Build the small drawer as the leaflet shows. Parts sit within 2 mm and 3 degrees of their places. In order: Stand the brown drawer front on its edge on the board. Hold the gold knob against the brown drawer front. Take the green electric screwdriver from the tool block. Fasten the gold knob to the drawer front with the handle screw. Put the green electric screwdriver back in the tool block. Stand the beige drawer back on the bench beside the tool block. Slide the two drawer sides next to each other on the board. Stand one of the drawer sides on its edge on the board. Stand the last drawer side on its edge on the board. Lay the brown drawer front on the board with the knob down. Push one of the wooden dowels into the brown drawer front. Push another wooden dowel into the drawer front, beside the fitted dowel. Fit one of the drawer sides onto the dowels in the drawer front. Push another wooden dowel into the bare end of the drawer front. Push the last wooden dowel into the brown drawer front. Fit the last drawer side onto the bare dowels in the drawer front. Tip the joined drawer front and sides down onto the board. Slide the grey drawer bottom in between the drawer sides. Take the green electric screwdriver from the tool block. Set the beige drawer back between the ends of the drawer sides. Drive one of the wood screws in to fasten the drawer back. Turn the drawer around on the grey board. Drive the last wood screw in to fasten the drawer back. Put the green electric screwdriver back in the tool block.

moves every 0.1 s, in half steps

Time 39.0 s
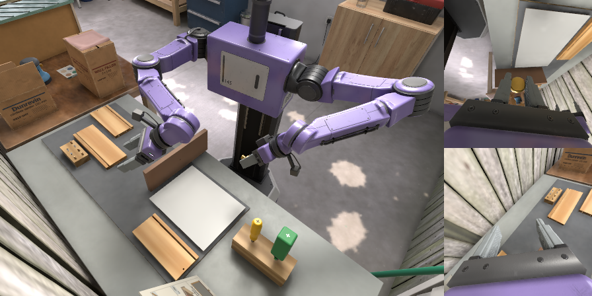C547 R432652381418557496495500600074e439626458 L524668393443579523435474429030e634607405

B500500515
B500500528
B500500538
R504500499 L504500499 B500500548
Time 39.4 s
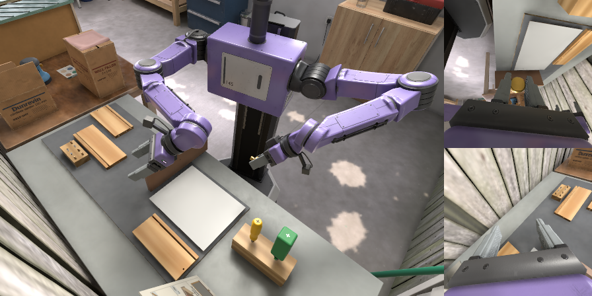C547 R440652374419558490488500599074e442626451 L532668392442579519440474424030e640607412

B500500557
R503500498 B500500565
L501498502500498500500 B500500571
B500500575
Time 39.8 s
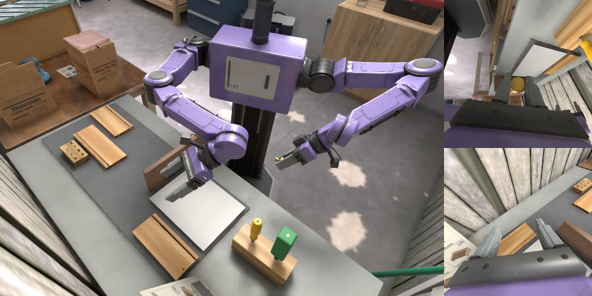C547 R470653355423558473467500595074e454626434 L555668393439579506458474413030e655607432

B500500578
R501498502 B500500580
L500500500 B500500581
B500500579
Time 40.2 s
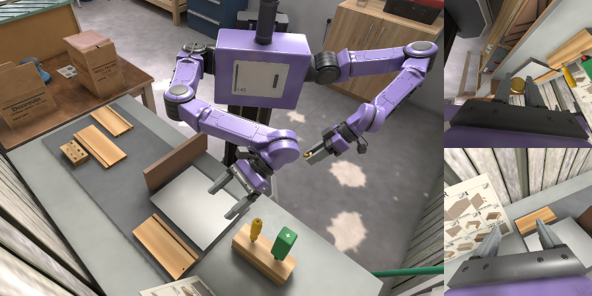C547 R506652343431557456446500584074e472626415 L580668399439579492480474405030e668607461

B500500576
B500500571
B500500564
R498500500 B500500556
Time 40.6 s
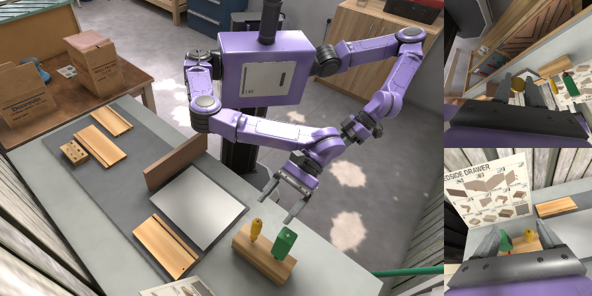C547 R539652339441557443430500571074e491626402 L600668409442579479499474403030e674607489

B500500548
B500500538
R496500500 L498500500 B500500527
B500500516
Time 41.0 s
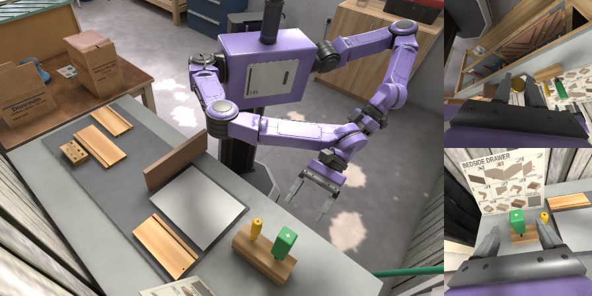C547 R556652340448557437423500564074e503626397 L609668416445579473510474404030e674607504

R494500499 L496500498500502500500
hold
hold
hold
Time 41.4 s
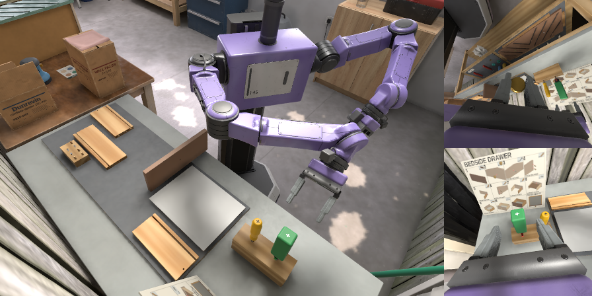C547 R556652340448557437423500563074e504626397 L609668416444579474509474404030e674607505

hold
R498508498
R496518496e496500500
R495532491e496500500
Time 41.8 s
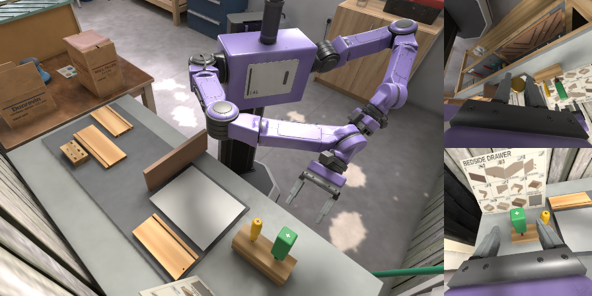C547 R556654339448558437423500563074e503626397 L609668416444579474509474404030e674607505

R493538489e494500499
R495536489500498500500e492504499
R495528491e498502498
R496516496e496498500
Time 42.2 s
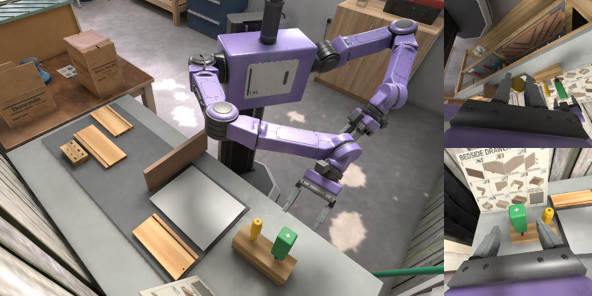C547 R555661337448557436422500563074e503626396 L609668416444579474509474404030e674607505

R498506498
hold
hold
hold
R495506495
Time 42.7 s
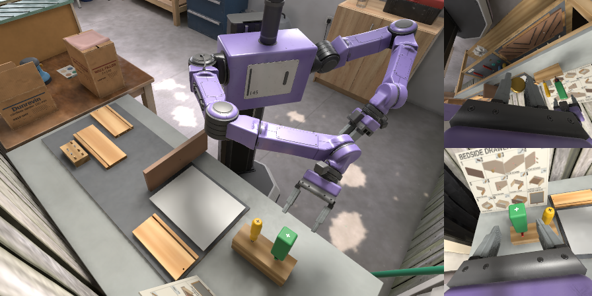C547 R555661337448557436422500563074e503626396 L609668416444579474509474404030e674607505

R489512491
R482522482498500500500
R475528473
R471532468
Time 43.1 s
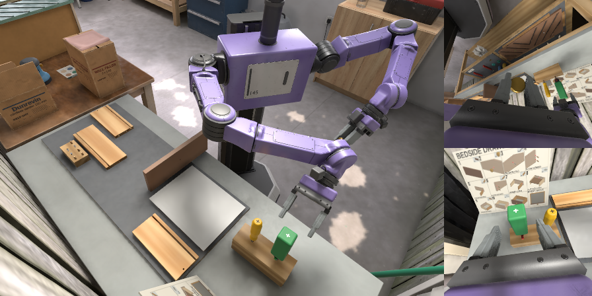C547 R552664335448557436422500563074e501628396 L609668416444579474509474404030e674607505

R470534466
R472532466e484522498 Le500500498
R474530467e486522498
R475528469
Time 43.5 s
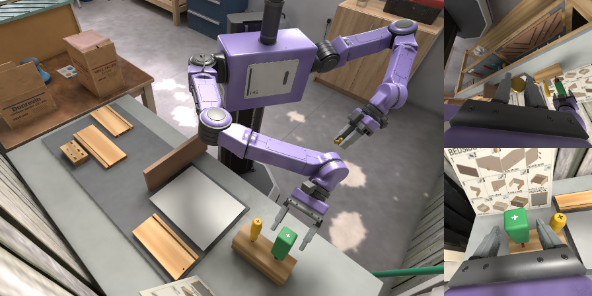C547 R547670329448557436422500563074e498631395 L609668416444579474509474404030e674607505

R475526471
R480522478
R486514482
hold
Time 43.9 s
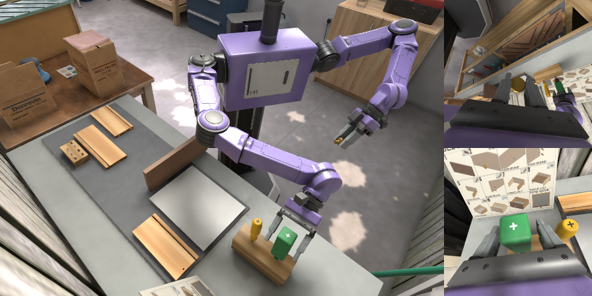C547 R543675323448557436422500563074e496633395 L609668416444579474509474404030e674607505

hold
hold
R500500500500500500460
R500500500500500500460
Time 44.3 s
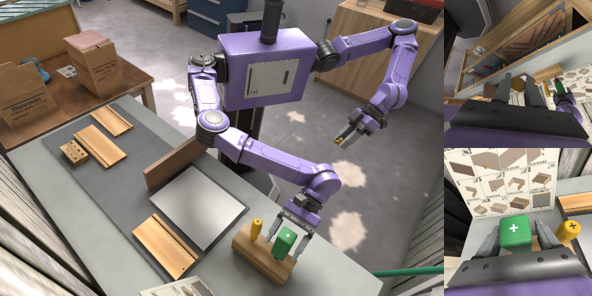C547 R543675323449557436422500563068e496633395 L609668416444579474509474404030e674607505

R500500500500500500460
R500500502500500500460
R500500502500500500490
R500500500500500500490
R500500500500500500490
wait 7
R500494500
R500486500
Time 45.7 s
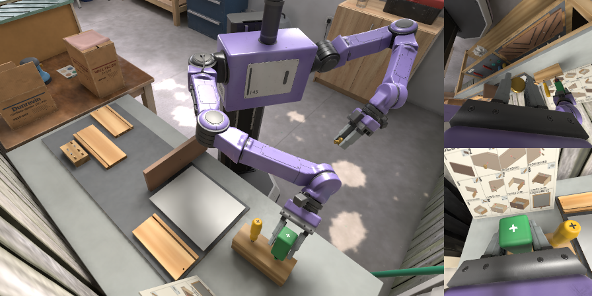C547 R543675323448557436422500563046e496633395 L609668416444579474509474404030e674607505

R500466500
R500444502e494484499
R500422502
R500410502
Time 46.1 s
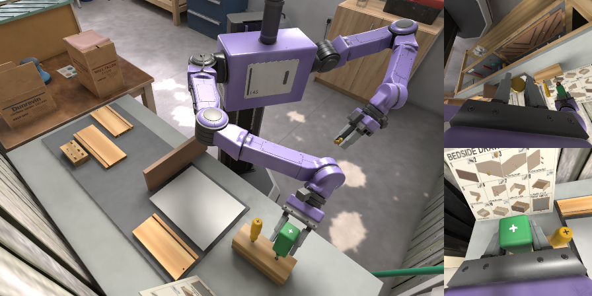C547 R543667323449557436422500563046e496630395 L609668416444579474509474404030e674607505

R496398502
R490396501500498500500e486456502
R476396499500494500500e470464500
R458406497500488500500
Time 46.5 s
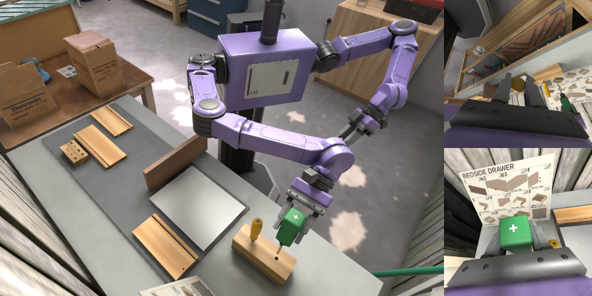C547 R541648323450557435421500561046e493622395 L609668416444579474509474404030e674608505

R434430494500482500500
R414456492500476500500e384490507
R396480490500472500500e365512514
R388492491500468500500
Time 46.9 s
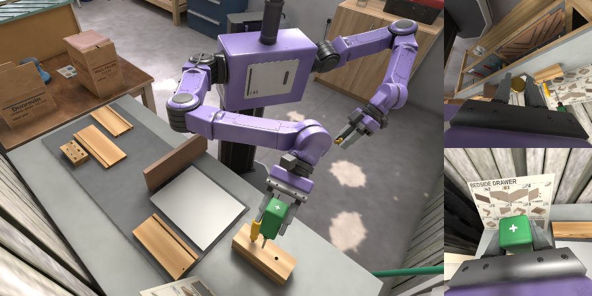C547 R529639322458557430414500552046e474620396 L609668416444579474509474404030e674608505

R384498490500468500500
R384498492500466500500e363520554
R384498492500466500500e374524564
R386498493500466500500
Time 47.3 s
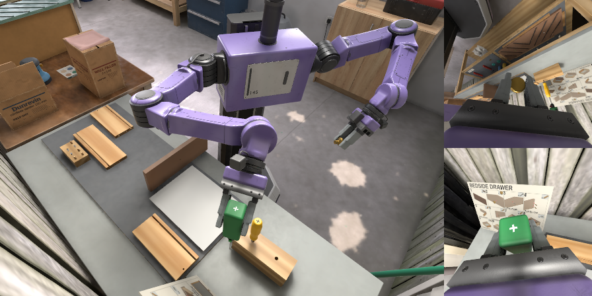C547 R506638319476557422405501530046e448624405 L609668416444579474509474404030e674608505

R390498493500468502500
R396496494500470502500
R418496496500476500500
R444496497500484500500
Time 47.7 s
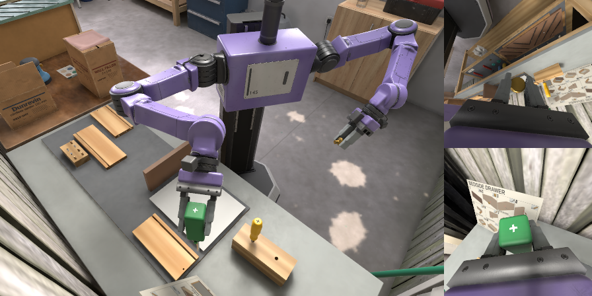C547 R488638318490557419401500513046e432626419 L609668416444579474509474404030e674608505

R472498499500492500500
hold
hold
hold
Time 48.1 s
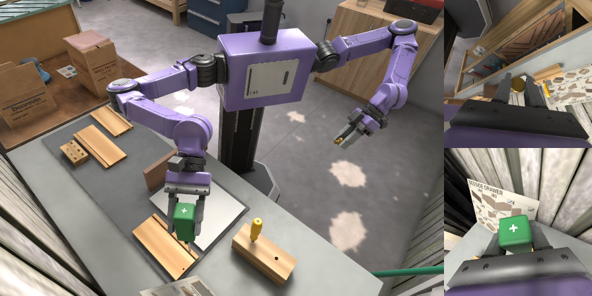C547 R483638318494557418400500508046e429626422 L609668416444579474509474404030e674607505

hold
hold
B500500495
B500500486
B500500475
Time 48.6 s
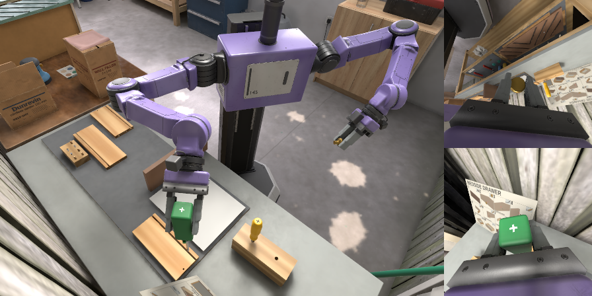C547 R480638319492557418400500509046e428626423 L608668415444579475508474404030e674607503

R496498502 B500500465
R494498504 L496498500 B500500455
B500500446
B500500439
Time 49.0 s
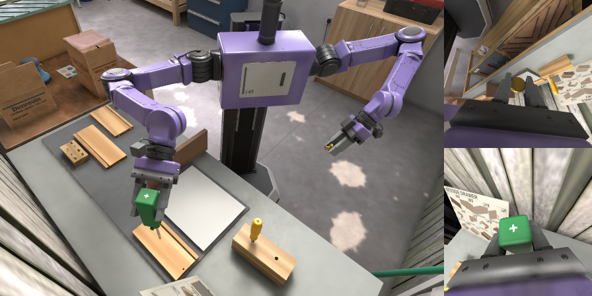C547 R457638328482557420402500522046e419626438 L596668407441579482495474403030e673607486

B500500433
B500500428
R498498502 B500500423
B500500420
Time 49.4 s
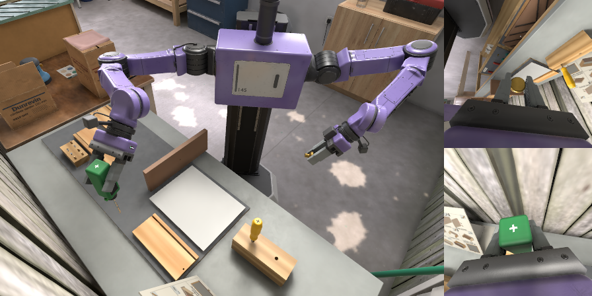C547 R428638346468557424408500539046e409626465 L579668399439579493478474406030e667607459

B500500419
B500500419
R501496504 L500500500 B500500419
B500500421
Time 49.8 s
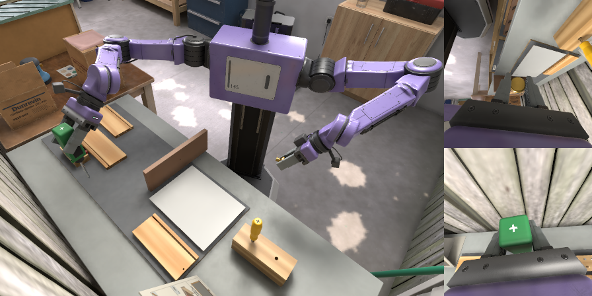C547 R390639382449557436422500562046e404626498 L550668392439579509453474415030e654607429

R501496502 B500500425
L501498502 B500500431
B500500437
R504496499 B500500444
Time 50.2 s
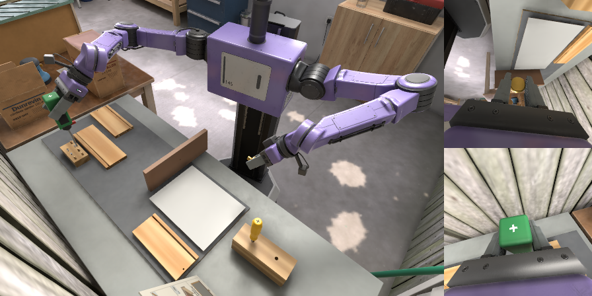C547 R371638413438557446435500576046e407626527 L529668392442579521438474425030e636607407

L503500500 B500500452
B500500461
R503498497 B500500471
B500500481
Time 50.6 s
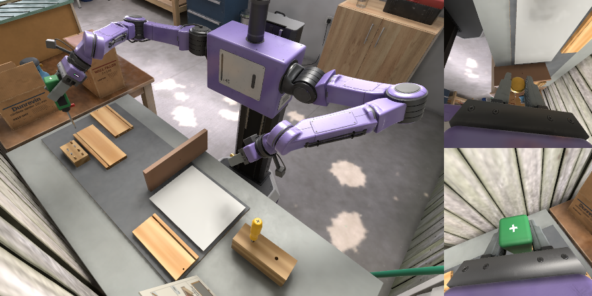C547 R360638438431557456446500584046e411626543 L514668395446579529428474435030e624607396

L504500498 B500500491
R503498497
hold
hold
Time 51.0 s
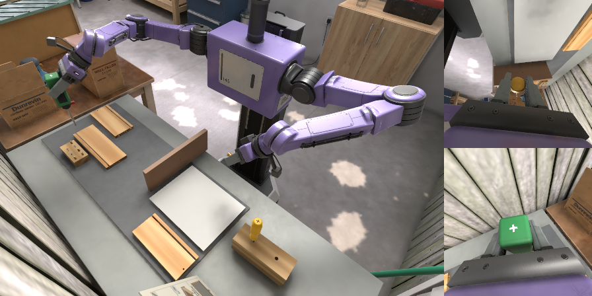C547 R359638440430557457448500585046e412626544 L513668395446579530427474436030e623607395

hold
hold
R493510496500498500500 L489506500e487498491
R484524491500496500500 L473512500500498500500e469492480
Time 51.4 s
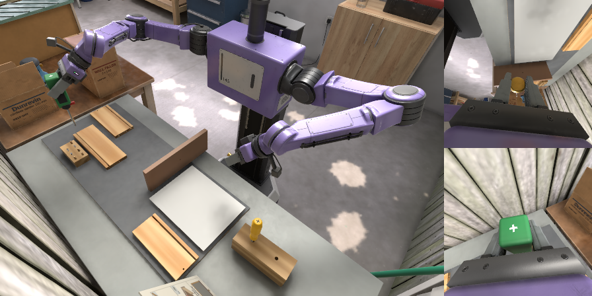C547 R359639440430557457447500585046e412626544 L512669395446579530427474436030e623607395

R467550480500494500500 L446524499500496500500e438472467
R454570474500490500500 L422534499500494500500
R445582471500488500500 L404544501499492501500
R445580471499488501500 L397546503499492501500
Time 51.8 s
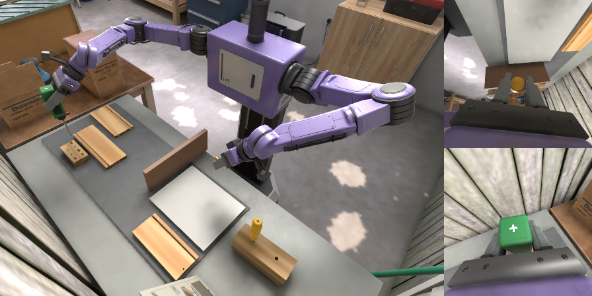C547 R351650435433557453443500582046e411628541 L500675395446579528429475434030e608601388

R457564476499490501500 L395546504500492503500
R471544484 L397546503500492503500
R487522491500496500500 L401544501500492503500
L407542501499492501500
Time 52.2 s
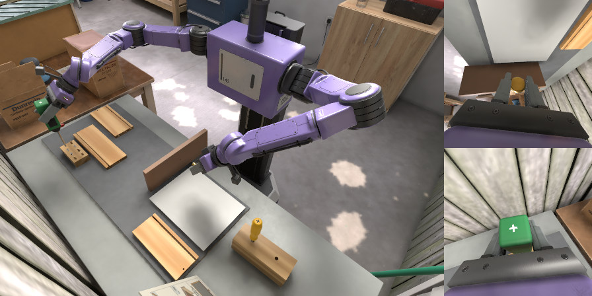C547 R345660432435557450439500579046e410631538 L481683396445579526432475431030e585599382

L426532500499494501500
L448522501499496501500
L473510500
hold
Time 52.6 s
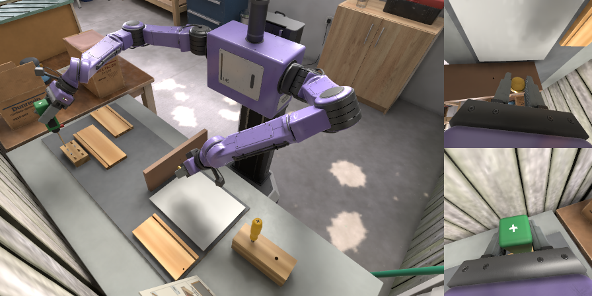C547 R345660432435557450439500579046e410631538 L470688396444579524434474429030e572601381

hold
hold
R501498501
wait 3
R503496503
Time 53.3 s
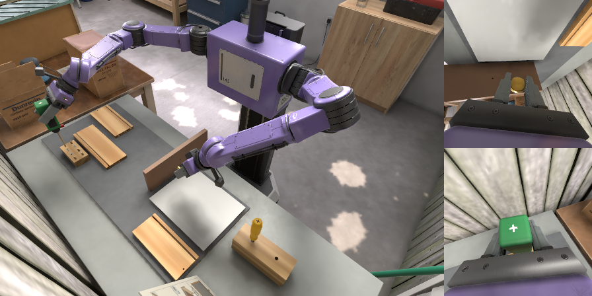C547 R345660432435557450439500579046e410631538 L470688396443579523434474429030e572601381

hold
hold
hold
R503500500
R503504500501500501500
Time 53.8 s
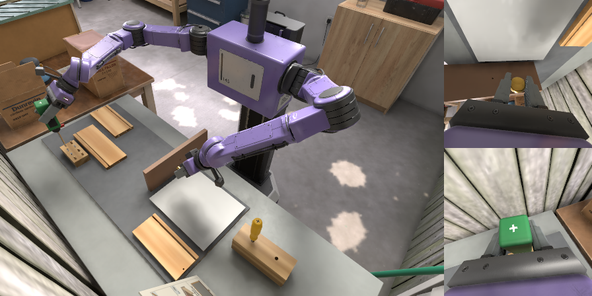C547 R345660432435557450439500579046e410631538 L470688396443579523434474429030e572601381

R503510500
R500514500
R500514500
R501512501
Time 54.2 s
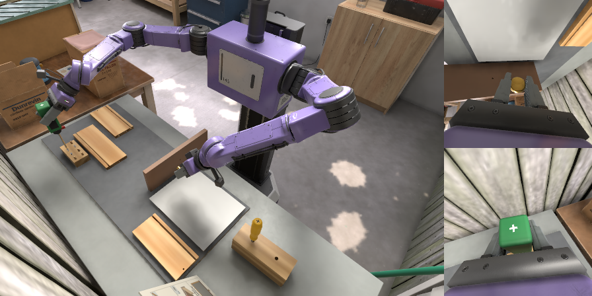C547 R345663432435557450439500579046e410631538 L470688396443579523434474429030e572601381

R501508501
R501506501
hold
hold
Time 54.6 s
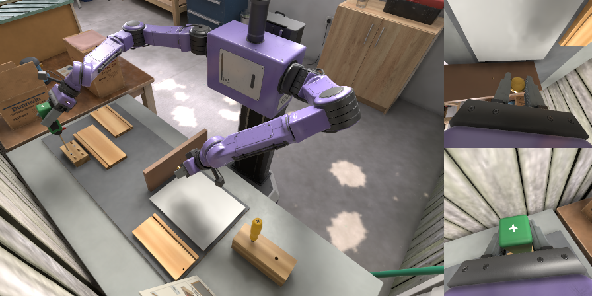C547 R345664432435557450439500579046e410631538 L470688396443579523435474429030e572601381

hold
R500496500
R500490500
R500476500
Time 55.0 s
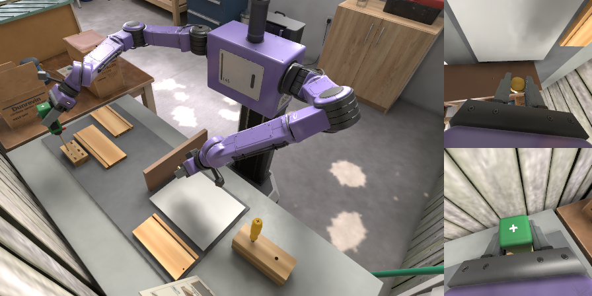C547 R345664432435557450439500579046e410631538 L470688396443579523434474429030e572601381

R503460500
R503444500e497492500
R504436501e497492497
R512438505498502496500
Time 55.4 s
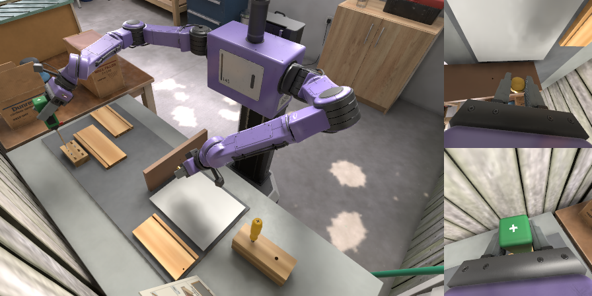C547 R345656432435557450439500579046e410630538 L470688396443579523434474429030e572601381

R523446510497506489500
R543464518494510480500
R559480524493512472500
R572492528490514466500
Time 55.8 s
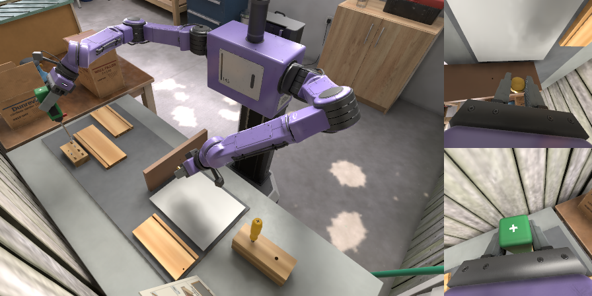C547 R350649434438561451442507581046e411627540 L470688396443579523434474429030e572601381

R576500529490516461500
R576504529490518461500
R575504531490518461500
R572502528491520462500
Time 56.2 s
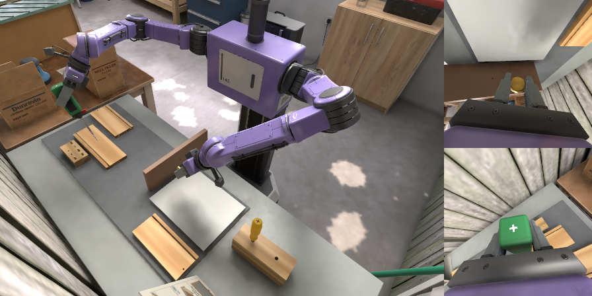C547 R365649440450572452456526586046e412626546 L470688396443579523434474429030e572601381

R569502528493520461500
R566504526493520461500
R563504526493520461500
R562502524493520461500
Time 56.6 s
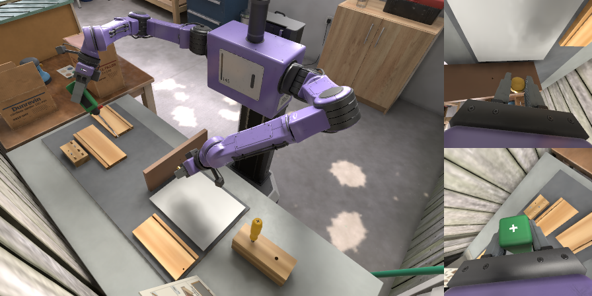C547 R377649445463581454475539589046e414625550 L470688396443579523434474429030e572601381

R560500523493522461500
R560500523493522461500
R559502522493522461500
R558502523493520461500
